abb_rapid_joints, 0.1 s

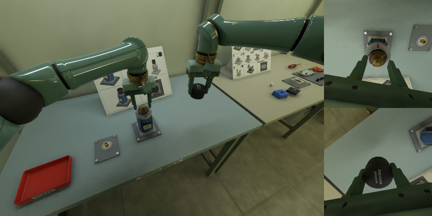R joints 120 39 -112 85 -103 103 -163, 544 -243 1055, -2 0 -100, 12 99 0, 57. L joints 100 3 -88 64 128 -113 99, 546 -9 1011, 0 0 -100, 0 100 0, 48. Torso joints 315. Base. Camera 156 -16 1356, 71 -14 -69, -19 -98 0
T_ROB_R: MoveAbsJ [120.2,38.5,-111.9,84.6,-103.2,102.8,-163.2], vmax, fine, tool0;
T_ROB_R: g_MoveTo 56.7;
T_ROB_L: MoveAbsJ [100.0,3.1,-88.2,64.4,128.3,-113.2,98.6], vmax, fine, tool0;
T_ROB_L: g_MoveTo 48.0;
Set_torso [315.3];
Set_base [0.0,0.0,0.0];

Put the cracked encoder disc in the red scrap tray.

T_ROB_R: g_MoveTo 45.0;
T_ROB_L: MoveAbsJ [99.2,3.1,-88.3,64.3,127.3,-112.4,98.2], vmax, fine, tool0;
Set_base [0.1,0.0,0.0];
